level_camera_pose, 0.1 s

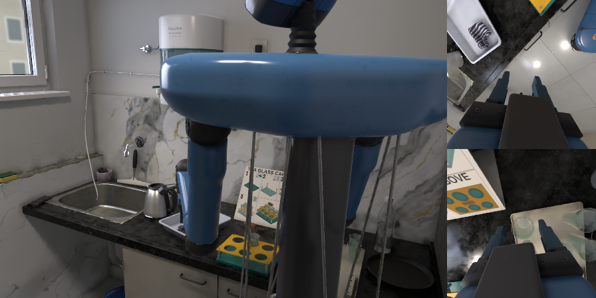R 469 689 1477, 16 94 31, 89 0 -45, 70. L -147 585 1285, -8 95 29, 9 29 -95, 50. Base. Camera 810, 0 23 97, 100 -2 0
R617672619516594531589500455070 L463646571492595529509529405050 B500500500

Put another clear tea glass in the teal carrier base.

R617678619
